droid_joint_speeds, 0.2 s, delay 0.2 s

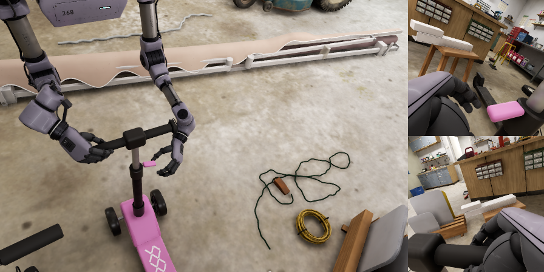R joints -2 -5 125 35 -77 25, 464 -99 753, 3 78 -63, 100 -4 0, 16, tips 15 29 124, 22 65 126, 5 55 126, -11 51 121, -29 53 109. L joints 3 2 78 70 -52 -12, 472 83 536, -4 -87 -50, -100 4 0, 53, tips 15 -14 124, 24 -80 125, 5 -83 125, -14 -80 122, -35 -80 110. Torso joints 277. Base. Camera 1044 -214 1549, -48 42 -77, 51 85 15

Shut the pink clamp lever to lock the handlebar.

[0.00, -0.01, 0.00, -0.01, 0.00, -0.01, 0.99, 0.000, 0.000, 0.000, 0.000, 0.000, 0.000, 0.000, 0.000, 0.000, 0.000, -0.013, -0.004, 0.000, 0.000, 0.000, 0.18, -0.06, -0.05, -0.11, -0.09, 0.12, 0.47, 0.000, 0.000, 0.000, 0.000, 0.000, 0.000, 0.000, 0.000, 0.000, 0.000, 0.000, 0.000, 0.000, 0.000, 0.000, 0.000, 0.000, 0.000, 0.00]
